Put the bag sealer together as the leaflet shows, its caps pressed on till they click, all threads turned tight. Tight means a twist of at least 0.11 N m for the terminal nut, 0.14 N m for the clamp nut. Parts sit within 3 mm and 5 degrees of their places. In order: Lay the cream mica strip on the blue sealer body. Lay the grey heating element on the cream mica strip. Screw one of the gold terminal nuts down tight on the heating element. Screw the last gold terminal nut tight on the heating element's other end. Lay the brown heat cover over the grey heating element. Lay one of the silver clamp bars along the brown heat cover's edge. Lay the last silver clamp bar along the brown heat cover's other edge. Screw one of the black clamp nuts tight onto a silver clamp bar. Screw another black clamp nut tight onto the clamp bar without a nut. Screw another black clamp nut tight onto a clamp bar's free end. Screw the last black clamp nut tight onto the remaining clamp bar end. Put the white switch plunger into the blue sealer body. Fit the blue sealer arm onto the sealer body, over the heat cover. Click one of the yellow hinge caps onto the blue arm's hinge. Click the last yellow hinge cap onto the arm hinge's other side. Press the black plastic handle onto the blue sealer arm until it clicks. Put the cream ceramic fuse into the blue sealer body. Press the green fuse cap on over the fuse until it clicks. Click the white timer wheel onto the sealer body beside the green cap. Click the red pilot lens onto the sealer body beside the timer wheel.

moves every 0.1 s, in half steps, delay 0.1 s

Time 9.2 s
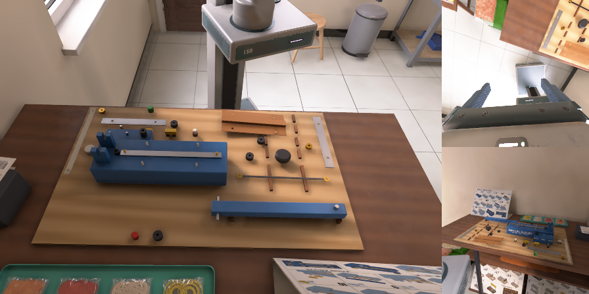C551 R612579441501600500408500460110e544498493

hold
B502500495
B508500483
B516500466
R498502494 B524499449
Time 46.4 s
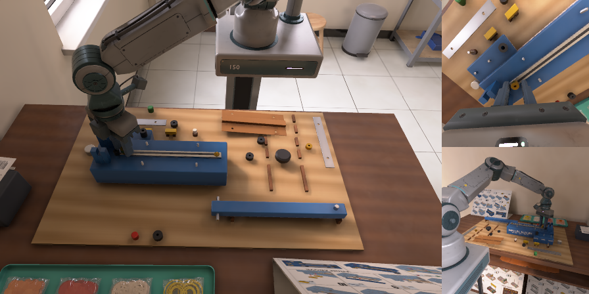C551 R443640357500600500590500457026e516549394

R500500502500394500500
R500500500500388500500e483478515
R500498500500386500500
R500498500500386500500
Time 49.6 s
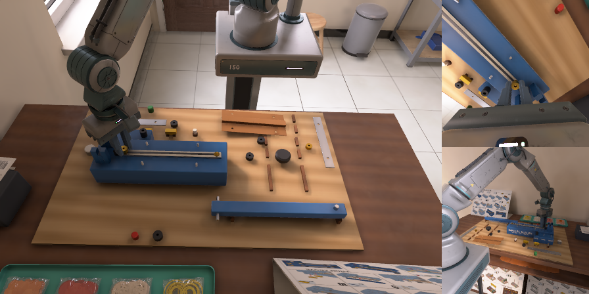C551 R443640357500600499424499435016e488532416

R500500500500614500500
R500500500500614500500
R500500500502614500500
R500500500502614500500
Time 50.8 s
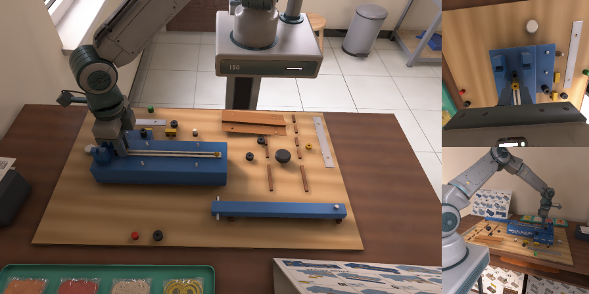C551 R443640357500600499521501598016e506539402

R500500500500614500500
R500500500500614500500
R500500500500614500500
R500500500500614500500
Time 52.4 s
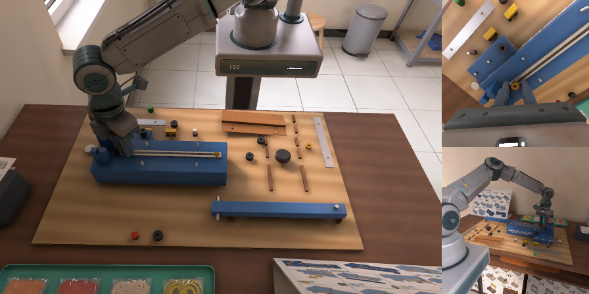C551 R443640357500600500590500456026e516549394

R500500500500394500500
R500500500500388500500
R500498502500386500500
R500498502500386500500
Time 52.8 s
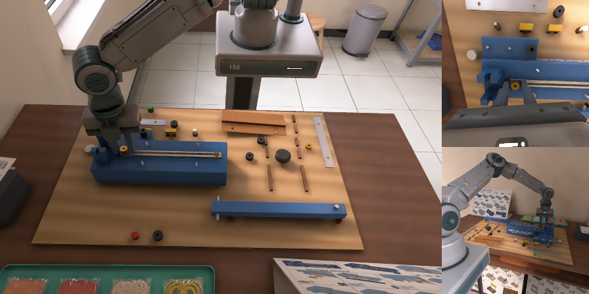C551 R443640357499600500594501534026e512544397

R500500500500386500500
R500500500500386500500e477482517
R500500500500386500500
R500500500500386500500
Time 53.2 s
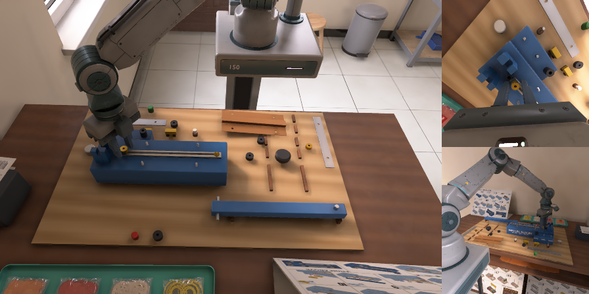C551 R443640357499600499539501592026e507539401

R500500500500386500500
R500498500500386500500
R500498500500386500500
R500500500500386500500
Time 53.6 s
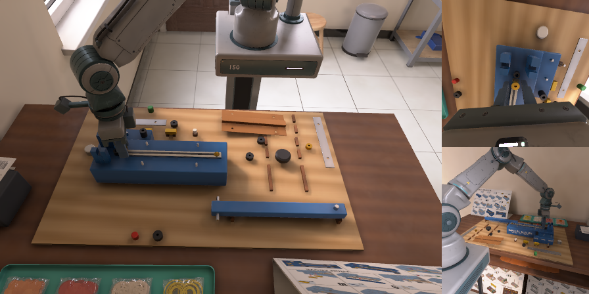C551 R443640357499600499458501591026e501536406

R500500500502386500500
R500500500502388500500e477492517
R500498500500388500500
R500500500500386500500
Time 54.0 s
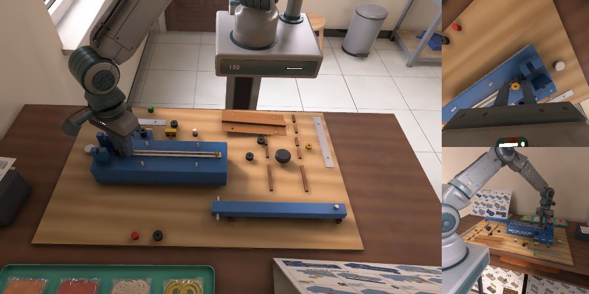C551 R443640357499600500405500531026e496533410

R500500500500386500500
R500500500500386500500
R500500500500386500500
R500500502500386500500
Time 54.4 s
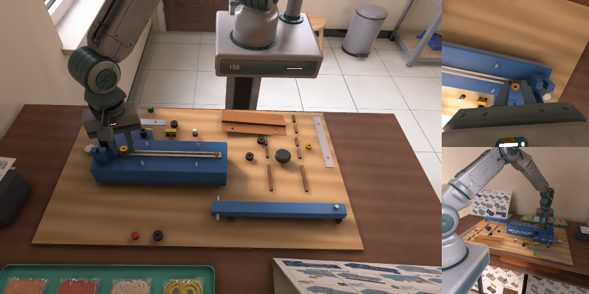C551 R443640357499600499413499450026e489532415

R500500500500386500500
R500500500500386500500
R500500500500390500500e475502517
R500500500500408500500
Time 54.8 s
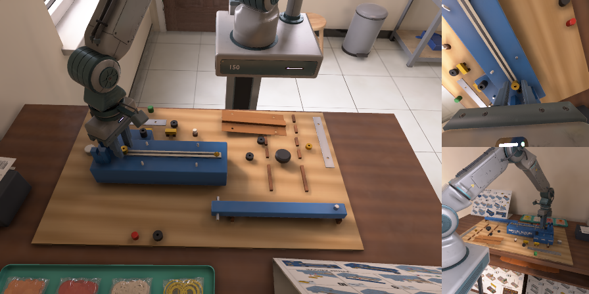C551 R443640357499600499478499403026e483532419

R502500500500436500482
R500500500500486500500
R500500500500538500500
R500500500500580500500
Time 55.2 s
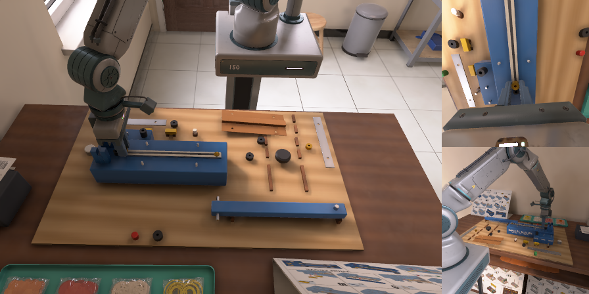C551 R443640357499600499492499400016e482532420

R500500500500604500500
R500500500500612500500
R500500500500614500500
R500500500500614500500
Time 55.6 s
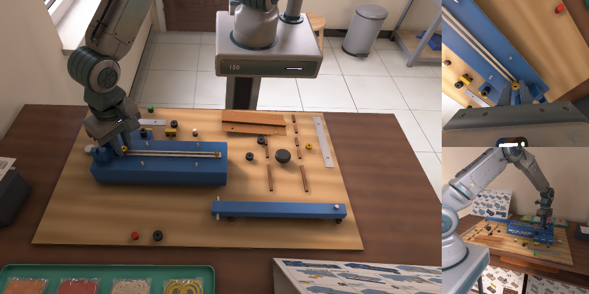C551 R443640357499600499424499435016e488532416

R500500500500614500500
R500500500500614500500
R500500500500614500500
R500500500500614500500e533510474
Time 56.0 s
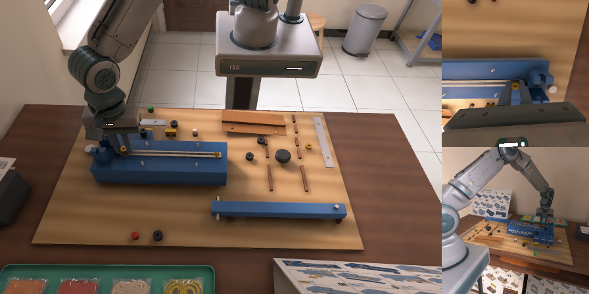C551 R443640357499600499401500512016e494533411

R500500500500614500500
R500500500500612500500
R500500500500612500500
R500500500500614500500
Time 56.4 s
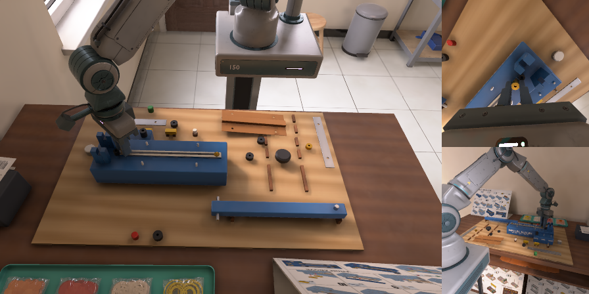C551 R443640357500600499441500581016e500535406

R500500500500614500500
R500500500500614500500
R500500500500614500500
R500500500500614500500e531522475
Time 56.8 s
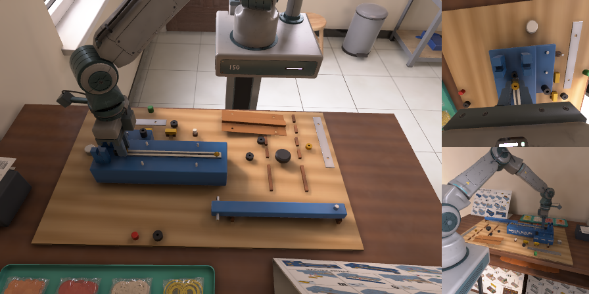C551 R443640357500600499521501598016e506538402

R500500500500614500500
R500500500500614500500
R500500500500614500500
R500500500502614500500
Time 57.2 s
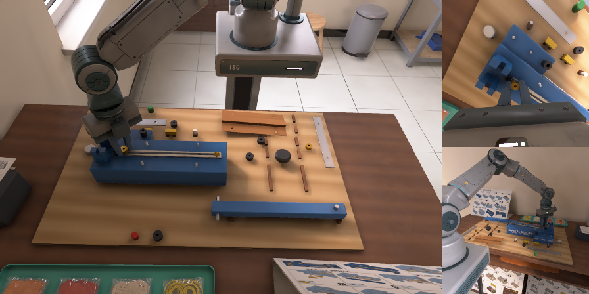C551 R443640357500600499586501551016e511543398

R500500500502614500500
R500500500500614500500
R500500500500612502500e525528481
R500500500500600502500
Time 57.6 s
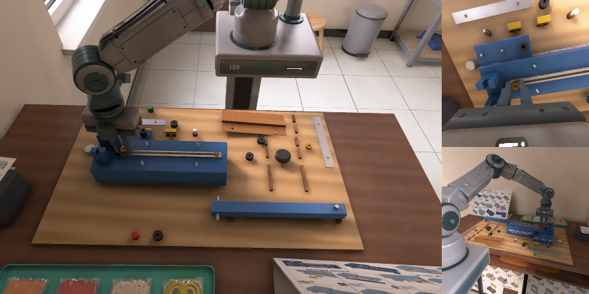C551 R443640357500600500596500471016e516548394

R500500500500582500500
R500500500500548500500
hold
R500500500500502500500
